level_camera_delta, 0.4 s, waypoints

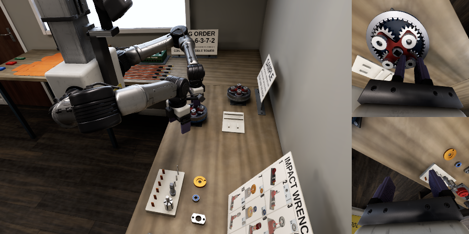R -29 546 664, 0 100 1, 54 1 -84, 79. L 56 633 947, -1 100 0, -32 0 95, 24. Base. Camera 727, -5 61 79, 100 8 0

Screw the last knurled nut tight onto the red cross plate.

R500500500 L500500500500500500515 B500500500
